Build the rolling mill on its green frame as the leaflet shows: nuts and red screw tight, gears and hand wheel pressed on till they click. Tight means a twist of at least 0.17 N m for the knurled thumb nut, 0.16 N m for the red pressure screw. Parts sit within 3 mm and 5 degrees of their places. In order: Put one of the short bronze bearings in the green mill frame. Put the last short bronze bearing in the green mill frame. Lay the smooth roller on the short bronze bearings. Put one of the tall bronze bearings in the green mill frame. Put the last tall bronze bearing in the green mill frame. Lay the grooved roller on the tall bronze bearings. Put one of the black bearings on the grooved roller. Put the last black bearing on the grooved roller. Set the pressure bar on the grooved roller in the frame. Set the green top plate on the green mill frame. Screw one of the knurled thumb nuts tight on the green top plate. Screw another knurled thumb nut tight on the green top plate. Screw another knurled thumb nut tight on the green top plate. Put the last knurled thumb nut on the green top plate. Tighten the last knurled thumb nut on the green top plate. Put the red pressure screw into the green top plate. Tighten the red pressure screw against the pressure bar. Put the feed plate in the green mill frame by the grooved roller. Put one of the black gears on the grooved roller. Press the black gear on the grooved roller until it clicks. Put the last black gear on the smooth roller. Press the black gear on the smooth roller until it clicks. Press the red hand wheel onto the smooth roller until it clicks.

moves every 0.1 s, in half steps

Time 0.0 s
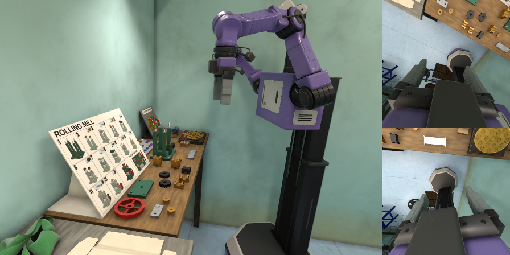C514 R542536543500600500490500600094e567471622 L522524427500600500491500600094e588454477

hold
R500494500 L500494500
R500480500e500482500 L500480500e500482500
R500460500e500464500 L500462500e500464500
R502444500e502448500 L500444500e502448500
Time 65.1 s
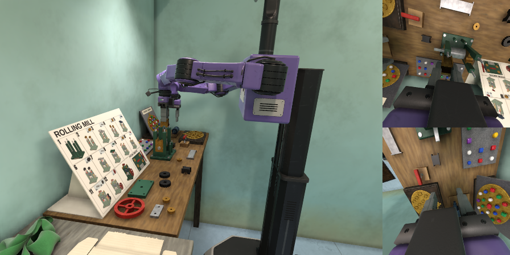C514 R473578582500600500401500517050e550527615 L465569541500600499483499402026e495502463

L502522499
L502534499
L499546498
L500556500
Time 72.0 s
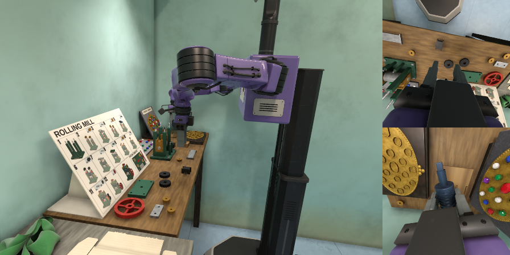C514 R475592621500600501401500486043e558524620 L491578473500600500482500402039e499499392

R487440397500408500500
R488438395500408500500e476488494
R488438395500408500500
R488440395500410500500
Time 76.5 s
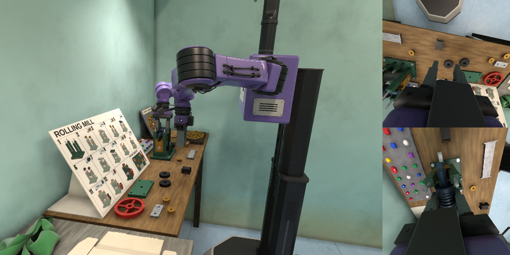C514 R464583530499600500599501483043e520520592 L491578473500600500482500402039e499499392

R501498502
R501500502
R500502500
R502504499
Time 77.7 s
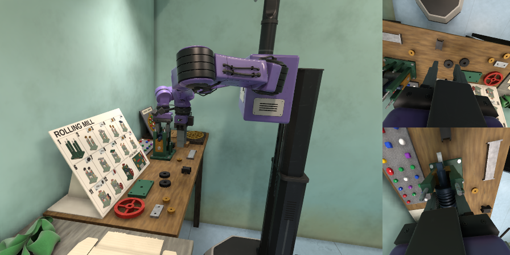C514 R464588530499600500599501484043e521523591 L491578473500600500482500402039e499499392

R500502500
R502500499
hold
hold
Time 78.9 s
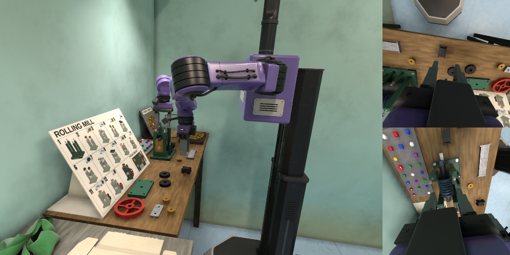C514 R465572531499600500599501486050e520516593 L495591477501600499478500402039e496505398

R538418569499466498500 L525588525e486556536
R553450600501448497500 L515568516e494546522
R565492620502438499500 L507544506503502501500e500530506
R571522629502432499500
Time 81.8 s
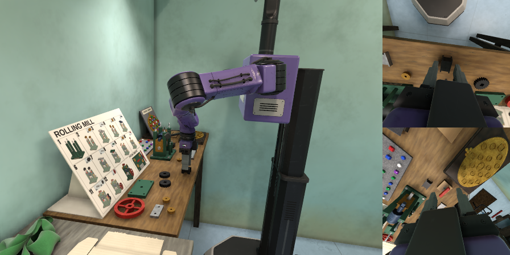C514 R490579579499600500574501567050e560509623 L497608480500600499477499403039e494515404

hold
hold
hold
L500500500
L500500500500500500473
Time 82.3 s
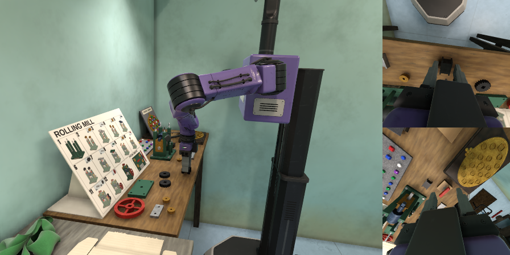C514 R490579579499600500574501567050e560509623 L497609480500600499477499403039e494516405

hold
hold
hold
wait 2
L500480500e501494493
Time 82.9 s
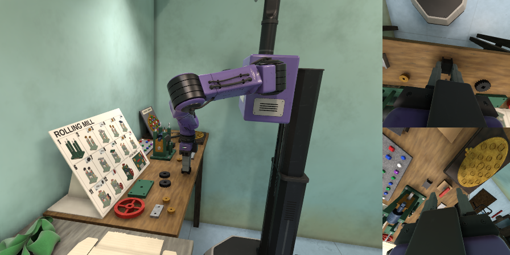C514 R490579579499600500574501567050e560509623 L497609480500600499477499403026e494516405

L496458501e501482491
L481424507e499464492
L464402512497498499500e495446493
L445386520e493434503
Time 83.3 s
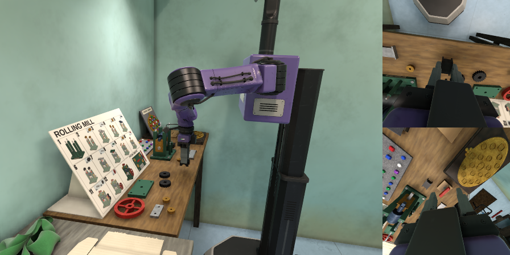C514 R490578579499600500574501567050e560509623 L494598481500600499477499403026e494512403

L432378525e492434507
L423374529500498500500
L420374532
L419380539500496500500
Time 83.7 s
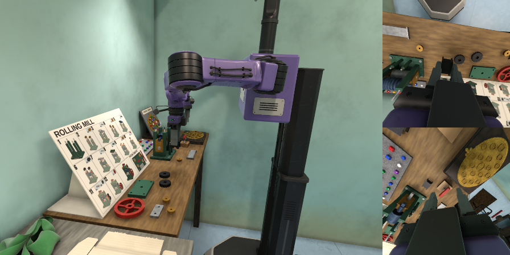C514 R490579579499600500574501567050e560508623 L483581484500600499478499402026e493501405

L419386552e488446550
L423402576e482462574
L427420598500498500500
L437442618
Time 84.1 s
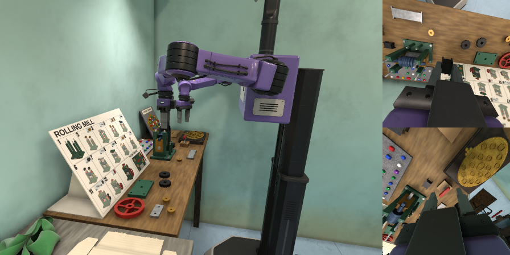C514 R490579579499600500574501567050e560509623 L470564496501600498480499402026e490494415

L445462632501496502500
L450476640e493508645
L457486636
L471500595503496501500
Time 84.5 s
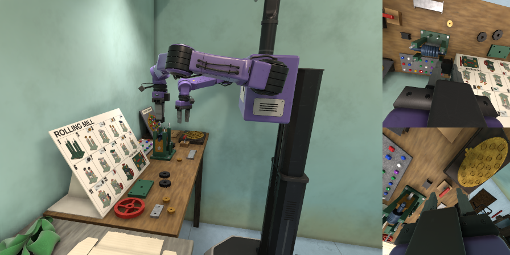C514 R490579579499600500574501567050e560509623 L462560515501600498481498402026e488494437

L489518548
L501538504
R501498497 L507554480501498502500
L506560478
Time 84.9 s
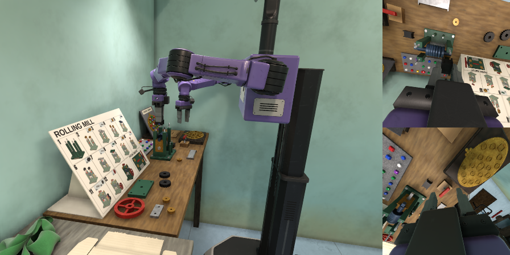C514 R490578579499600500574501567050e560509623 L462566520501600499483499401026e489497442

L506556487
L503538497
L502522499
hold
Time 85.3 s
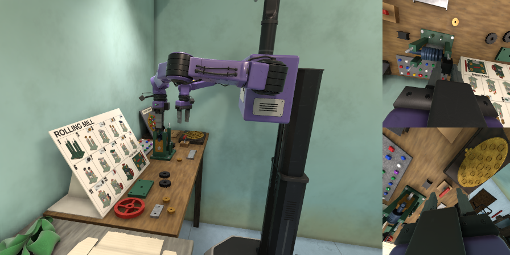C514 R490579579499600500574501567050e560509623 L462572519500600499483499401026e488499441

hold
hold
hold
hold
hold
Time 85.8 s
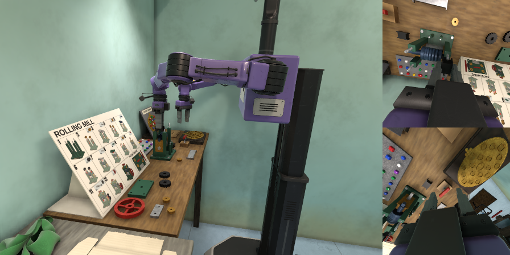C514 R490579579499600500574501567050e560509623 L462572518500600499483499401026e488500441

hold
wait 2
L503500501501502502500
L503502501
L503506501
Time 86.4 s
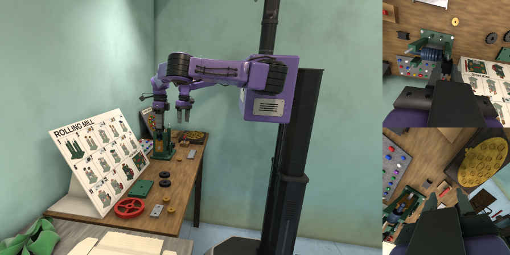C514 R490579579499600500574501567050e560509623 L462572519500600499482499402026e488500441

L500510500
L500512500
Le499514498
L500506500
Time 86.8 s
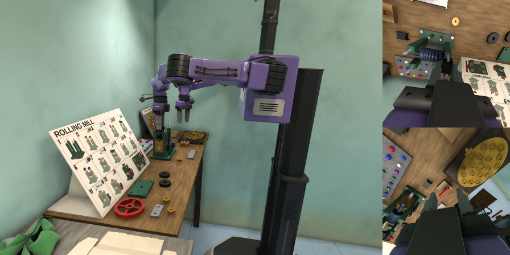C514 R490579579499600500574501567050e560509623 L462574519500600499482499402026e488501441

L501506497
L501510497
L501510497
L499510498
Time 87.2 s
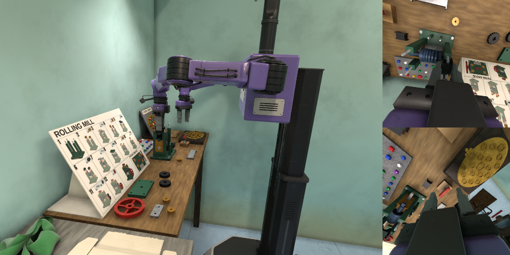C514 R490579579499600500574501567050e560508623 L462575519500600499482499402026e488502441

L499512498
L499514498
L501514497
L501514497
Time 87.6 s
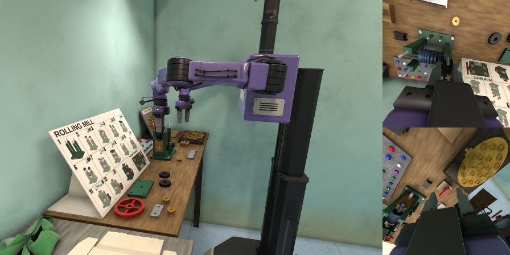C514 R490579579499600500574501567050e560508623 L462577519500600499482499402026e488503441

L501514497
L499514498500500500500
L499514498
L499514498
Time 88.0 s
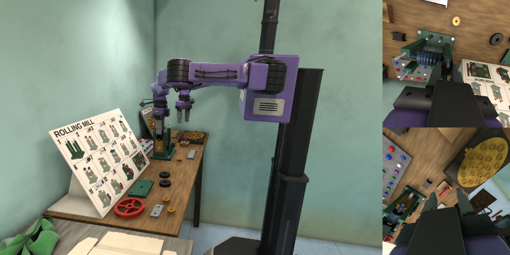C514 R490579579499600500574501567050e560508623 L462579518500600499482499402026e488504441

L499514498
L499514498
hold
hold
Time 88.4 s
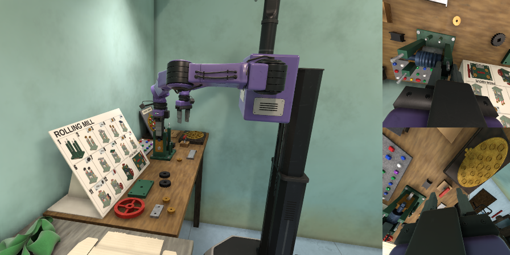C514 R490579579499600500574501567050e560508623 L462582518500600500482500402026e488505442

hold
hold
R499500498 L502500499500500500510
R497502497500502500500 L502496499500500500506
R488502486497512499500 L502482499
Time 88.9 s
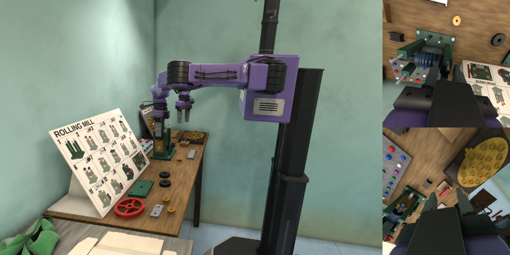C514 R490579579499600500574501567050e560508623 L462582518500600499482499402036e488505442

R476502471495524498496 L500462500
R458500450491544495500 L500436500
R444502434489560494495 L499414496e500456485
R439510427484572493500 L496408469e499456460
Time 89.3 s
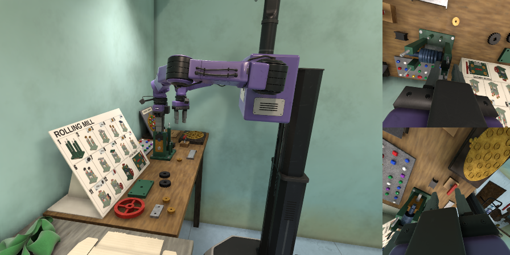C514 R484579573501600496586501552043e553510621 L462574518500600500482499402032e488501440

R444522430483576494500 L491420439500500500504
R456544444483578496500 L486458406
R469566461481578497497e484552483 L485498387
R482586477482576498500e504560490 L484534379
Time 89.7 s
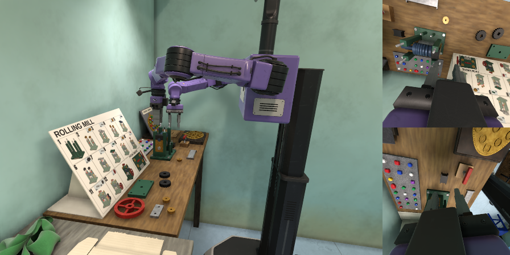C514 R477584564501599487599501513040e545515616 L460565507499600500482500402036e488496429

R489598489483568500500 L483552377499500498503
R496592495487550501500 L484560379e518530398
R497576499494530500500 L485558386e521536406
R500550500 L487550402e521530423
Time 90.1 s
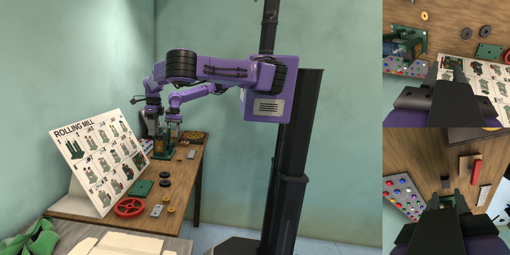C514 R475598562496598480598500482040e547524615 L458573488500600500482500402039e490500413

L491538424
R503512501501502502500 L494524453500500500500
hold
hold
